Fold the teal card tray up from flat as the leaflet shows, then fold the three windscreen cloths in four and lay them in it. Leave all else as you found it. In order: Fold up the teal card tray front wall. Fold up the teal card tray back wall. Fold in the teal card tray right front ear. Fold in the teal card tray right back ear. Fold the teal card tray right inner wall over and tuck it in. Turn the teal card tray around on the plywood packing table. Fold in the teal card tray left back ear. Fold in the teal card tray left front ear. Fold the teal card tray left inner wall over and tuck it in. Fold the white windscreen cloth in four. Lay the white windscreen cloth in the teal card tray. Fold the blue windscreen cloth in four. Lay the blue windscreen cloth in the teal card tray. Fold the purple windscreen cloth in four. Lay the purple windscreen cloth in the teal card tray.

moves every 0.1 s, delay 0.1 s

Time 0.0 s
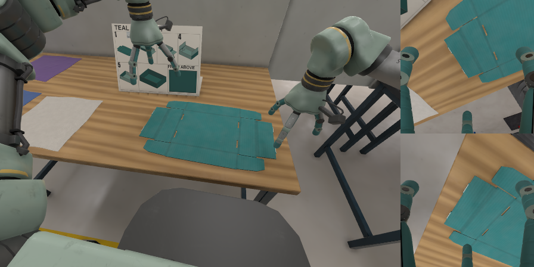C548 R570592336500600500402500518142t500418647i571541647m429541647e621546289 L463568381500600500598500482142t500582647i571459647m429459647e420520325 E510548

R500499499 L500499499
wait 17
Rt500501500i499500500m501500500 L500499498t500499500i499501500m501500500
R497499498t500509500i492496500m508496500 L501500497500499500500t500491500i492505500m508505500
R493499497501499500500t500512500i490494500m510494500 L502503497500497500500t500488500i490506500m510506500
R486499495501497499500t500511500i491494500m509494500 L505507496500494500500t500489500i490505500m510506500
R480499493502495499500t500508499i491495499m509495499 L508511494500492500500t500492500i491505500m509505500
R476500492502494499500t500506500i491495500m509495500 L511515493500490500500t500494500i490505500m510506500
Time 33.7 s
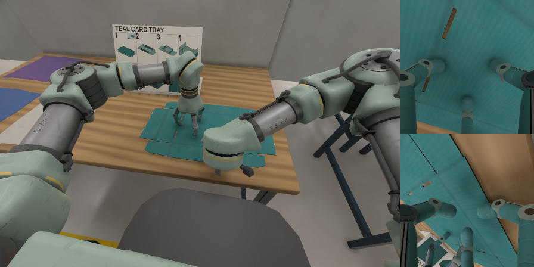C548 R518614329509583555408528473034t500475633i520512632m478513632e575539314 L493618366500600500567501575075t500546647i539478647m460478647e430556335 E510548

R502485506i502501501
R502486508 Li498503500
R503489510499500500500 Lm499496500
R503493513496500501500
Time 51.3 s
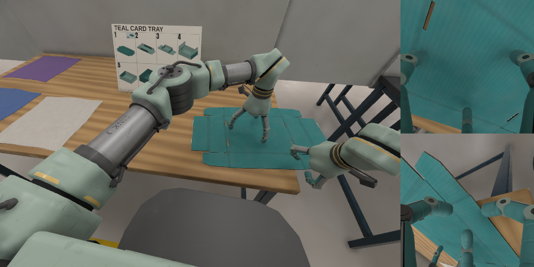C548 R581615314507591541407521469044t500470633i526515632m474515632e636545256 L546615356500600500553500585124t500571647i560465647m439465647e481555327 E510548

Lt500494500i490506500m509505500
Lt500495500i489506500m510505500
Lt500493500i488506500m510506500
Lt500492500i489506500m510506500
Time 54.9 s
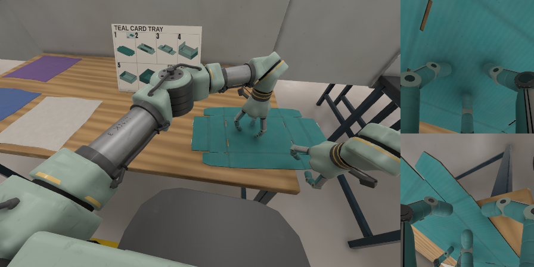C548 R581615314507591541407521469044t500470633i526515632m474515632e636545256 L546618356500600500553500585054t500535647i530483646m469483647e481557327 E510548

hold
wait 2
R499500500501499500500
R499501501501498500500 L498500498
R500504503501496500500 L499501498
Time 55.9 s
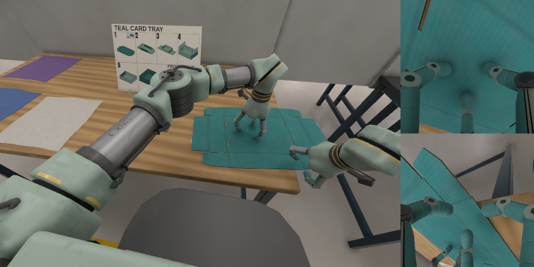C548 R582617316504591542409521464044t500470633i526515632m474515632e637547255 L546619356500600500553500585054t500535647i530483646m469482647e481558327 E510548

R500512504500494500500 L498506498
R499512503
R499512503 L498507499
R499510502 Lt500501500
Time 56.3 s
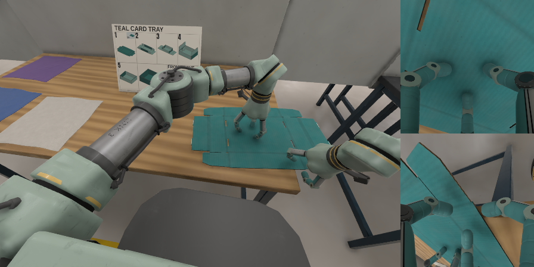C548 R582621317501591542412521458044t500470633i526515632m474515632e637549255 L546619356500600500553500585054t500535647i530483646m469483646e481558327 E510548

R499507501 Li500499501
R499504501
Lt500501500
R499500500 Lm501500501
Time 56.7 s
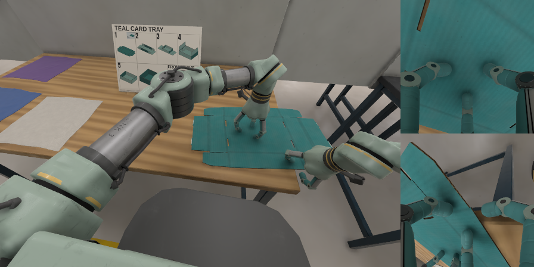C548 R582624318501591542412521458044t500470633i526515632m474515632e637551256 L546619356500600500553500585054t500535647i530483646m469482646e482558327 E510548

hold
hold
R499499501
R499499502
R499499505e498495505 Li500498501
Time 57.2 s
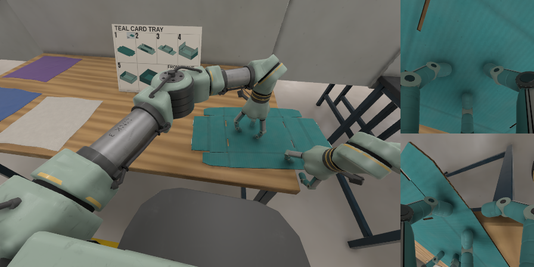C548 R582624318501591542412521458044t500470633i526515632m474515632e637551256 L546619356500600500553500585054t500535646i530483646m469483646e482558327 E510548

R500498508e497496506
R500498510 Lm501500501
R500497511
R499495510 Li500498502
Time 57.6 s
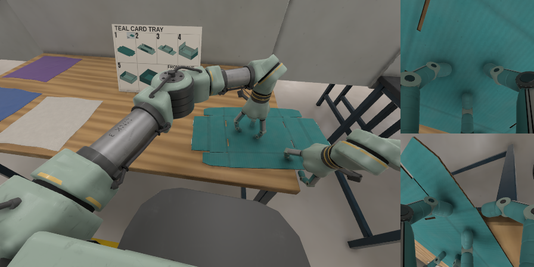C548 R582624321501591542412521458044t500470633i526515632m474515632e636549258 L546619356500600500553500585054t500535646i530483646m469483646e482558327 E510548

R499492509
R499490507
R499488505i498499500 Lm501500501
R499487504
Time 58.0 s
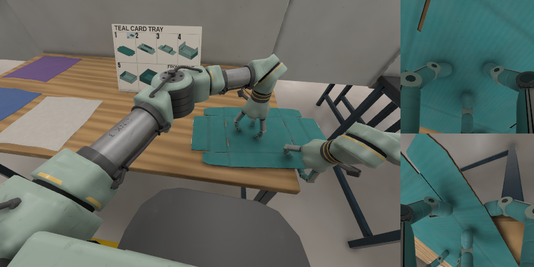C548 R582622323501591542412521458046t500470633i529516634m474515632e635548259 L546619356500600500553501585054t500535646i530483647m469483647e482558327 E510548

R499486504i496498499
R499486504i495497498 Li501497501
R499486505i494497497
R498486505i493497496 Lm502499501
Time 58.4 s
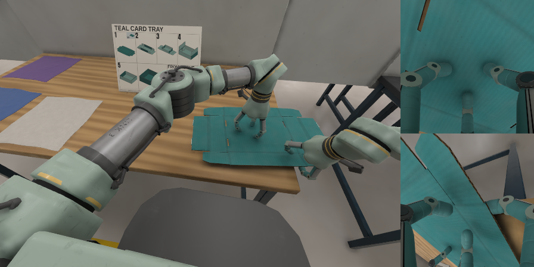C548 R582619324501591542412521458047t500470633i531517635m474515632e635547259 L546619356500600500553501585054t500535647i530483647m469483647e482558327 E510548

R497486506i491496496
R496486506i490496495 L498507498
R495486507
R495487507i489497494 Lm501498501
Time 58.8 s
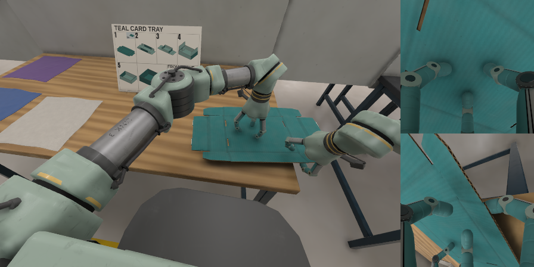C548 R581616326501591542412521458047t500470633i530515634m474515632e634545260 L546619356500600500553500585054t500535646i531483647m470483647e482558327 E510548

R495487508i489497494 Li500496501
R494488509i488498494
R494489509 Lm500498501
R495491508i489499495
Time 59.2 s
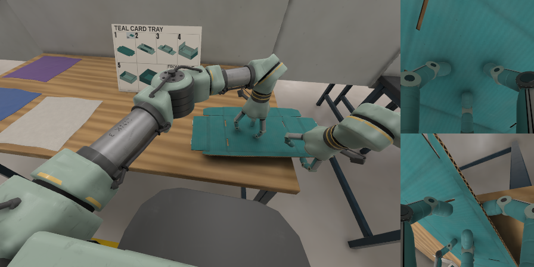C548 R580613328501591542412521458045t500470633i527514632m474515632e633544261 L546619356500600500553500585054t500535647i532483647m471483647e482558327 E510548

R497493506 Li499496501m499498501
Ri490499496
Li498496501
Ri491499497 Lm498498501
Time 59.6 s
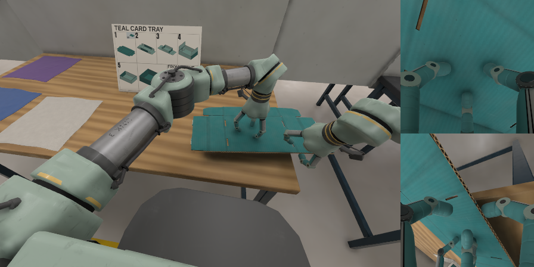C548 R580612329501591542412521458044t500470633i525515631m474515632e633543262 L546619356500600500553500585054t500535647i532483647m471483646e482558327 E510548

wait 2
Ri492499498 Li498496501
R497497502i493499498 Li497496501m498497501
R497496503
R495496504 Lm497497501
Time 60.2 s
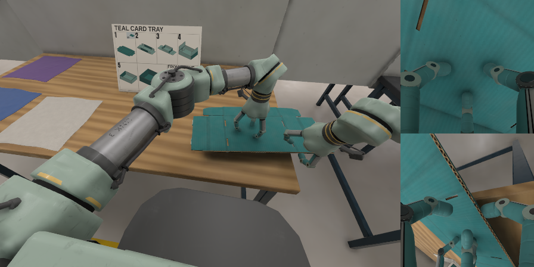C548 R580612329501591542412521458043t500470633i524515632m474515632e633543262 L546619357499600500553500585054t500535646i531483647m470483646e482558327 E510548

R494495506i494499498
R492494508500499500500e494494510
R491494510 Lm497497502
R490494511 Li497496501
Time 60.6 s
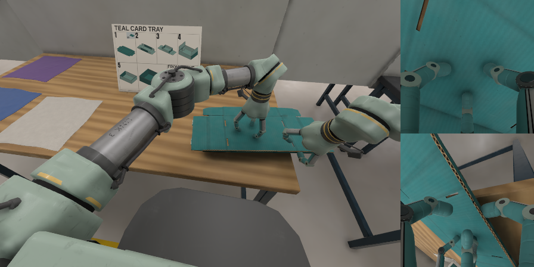C548 R579611330501591542412521457044t500470633i525514632m474515632e632542264 L546619357499600500553500585054t500535647i531483647m470483646e482558327 E510548

R490494511i494500498
R489495511
R490495511i495500498
R490496512
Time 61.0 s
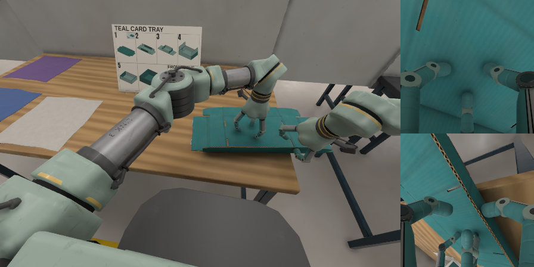C548 R576610333501591542412521457044t500470633i525515632m474515632e630541268 L546619357499600500553500585054t500535647i531482647m470483646e482558327 E510548

R492496512
R494497513
R496498514
R497499514 Lm496496501
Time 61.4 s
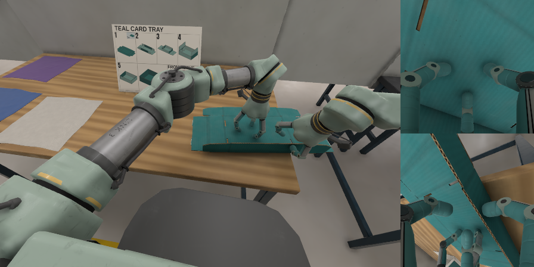C548 R575609336501591542412521457045t500470633i527515633m474515632e628540271 L546619357499600500553500585054t500535647i531483647m470483646e482558327 E510548

R497500514
R498501514i493499498 Lm496496502
R498502514 Li497496500
R499502513
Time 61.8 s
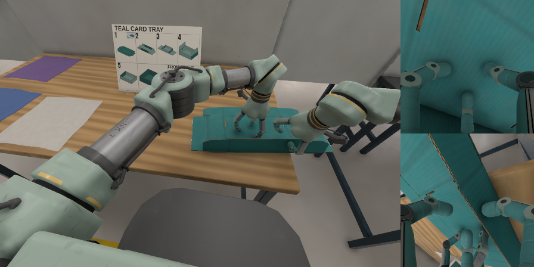C548 R574610340501591542412521457045t500470633i526516632m474515632e627541273 L546619357499600500553500585054t500535647i530482647m470483646e482558327 E510548

R499502510 Lm496495502
R499501507
Ri494498499 Lm495495502
Lt500499500
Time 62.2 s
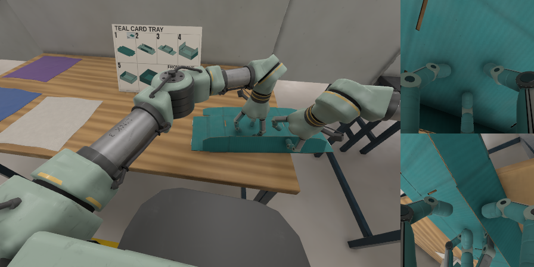C548 R574610343501591542412521457044t500470633i525516632m474515632e626541274 L546619356500600500553500585053t500535646i529481646m471483646e482558327 E510548

Ri496497499 Li499498501
Li499499501
Li500500501m494494502
Ri498498499
R500499500i498498500 Li501501501
R500499498
R500497494i499497500 Li502501501
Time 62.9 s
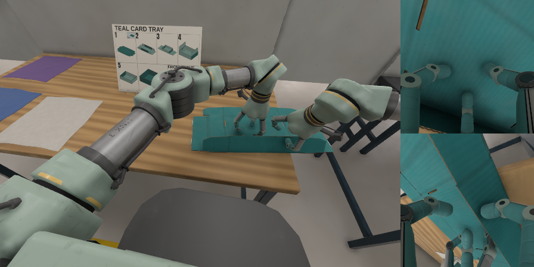C548 R574610343501591542412521457043t500470633i524515632m474515632e626541274 L546619356500600500552500585053t500535646i528480646m471483646e482558327 E510548

R500496489 Li502502501m493493502
R500495485 Li503502501
R500496482i500498500
R499498481i501498500e505497491 Li503503501
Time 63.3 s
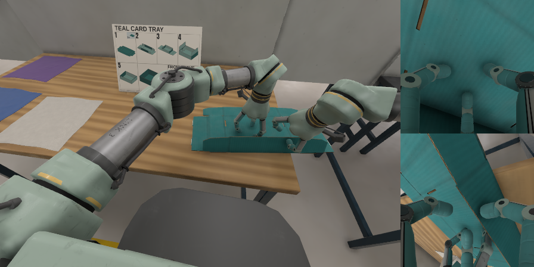C548 R574609340501591542412521457043t500470633i524514632m474515632e628541272 L546619356500600500552500585053t500535646i529481646m470483646e482558327 E510548

R499500480 Lt500501500i503503501
R499502482i501499501 Li503503501
R499502486i501500501 Li503503501
R499502490 Li504503501
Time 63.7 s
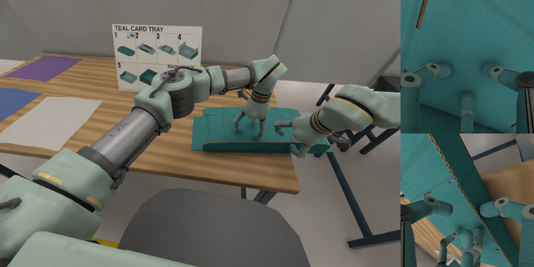C548 R574609335501591542412521457043t500470633i525513632m474515632e629540269 L546619356500600500552500585055t500535646i529482646m469482646e482558327 E510548

hold
Ri500501500 Lm495496502
Lt500500501
Ri500501500 Lt500498500i498504500m502501500
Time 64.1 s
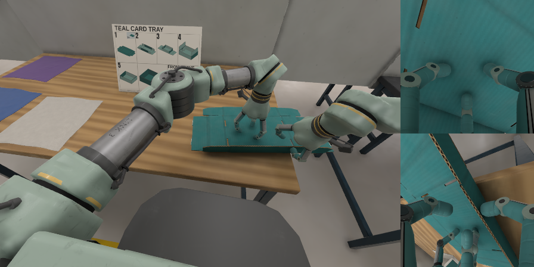C548 R574610333501591542412521457044t500470633i526514633m474515632e629540269 L546619356500600499552501585056t500535646i530482646m468481647e482558327 E510548

Lt500494498i492505498m508505498
Lt500491498i489507497m512508497
Lt500493498i491505497m510507497
R499499499 Lt500498500i497501499m506504499
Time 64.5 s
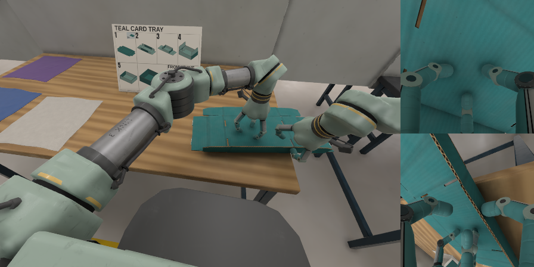C548 R574610333501591542412521457044t500470633i526515633m474515632e629540269 L546620356500600500553500585042t500530645i523487645m474485645e482558327 E510548

R499500497 Lt500501501i503498501m499500501
R499501495i500500499 Lt500503502i505497502m497498502
R499502493 Li505497502m496497502
R499503493 Lt500503501m495497502
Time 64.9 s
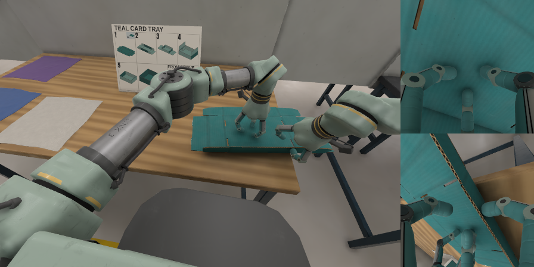C548 R574610332501591542412521457045t500470633i526515633m474515632e629541268 L546620356501600501553499585039t500530645i523487644m477487644e481558327 E510548

R499502493 Lt500504501i505497502
R499502495 Lm495497502
hold
R499500498 Lm495496502
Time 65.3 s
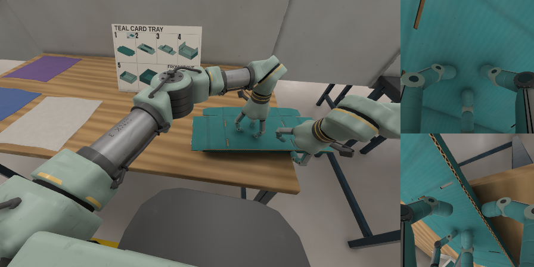C548 R574611330501591542412521457045t500470633i526515632m474515632e630541268 L546620356500600501553499585041t500530645i524487645m476487645e481558327 E510548

Li505497502
hold
Lm495496502
hold
L498504499
L497503499
L497500500
L497496501t500504501
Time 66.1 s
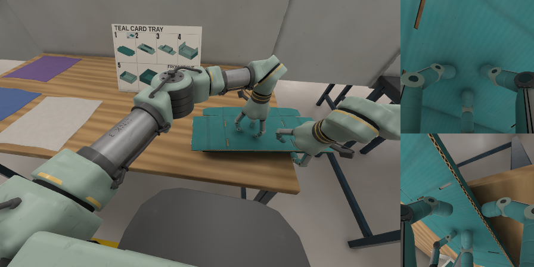C548 R574611330501591542412521457045t500470633i526515632m474515632e630541267 L546620356500600500553500585043t500531645i525486645m475486645e482558327 E510548

L496495503
L496494504
L495494506i503498500m497498500
L495495509m498499500
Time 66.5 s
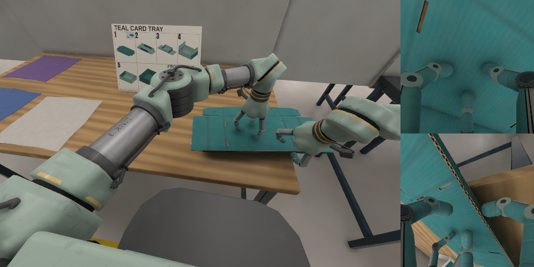C548 R574611329501591542412521457045t500470633i526515632m474515632e630541267 L545619357500600500553500585051t500534646i529484647m471483647e481557327 E510548

L495497510
L496499509
L497502506
L498506503
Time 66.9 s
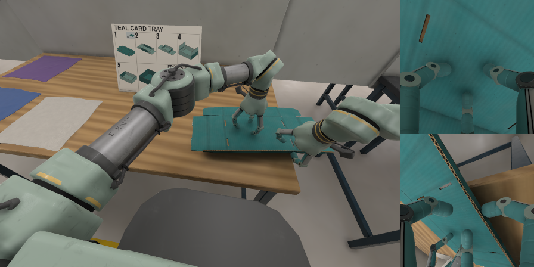C548 R574611329501591542412521457045t500470633i526515632m474515632e630541267 L544618360500600500553500585054t500534646i530483646m470482646e482557326 E510548

L499508500
L499508499
hold
Li499500501
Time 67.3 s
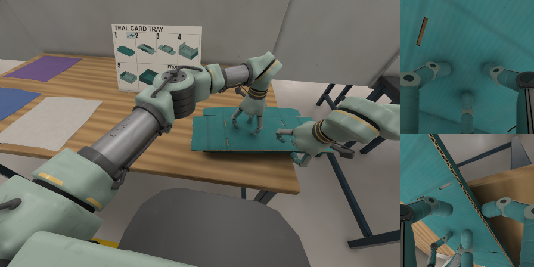C548 R574611329501591542412521457045t500470633i526515632m474515632e630541267 L545619361500600500553500585054t500534646i531483646m470482646e483558326 E510548

Lt500501501
hold
Lm499500501
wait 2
R499498500 L498507499
R499497502501500499500 Lt500502500m499500501
R499496505502499499500
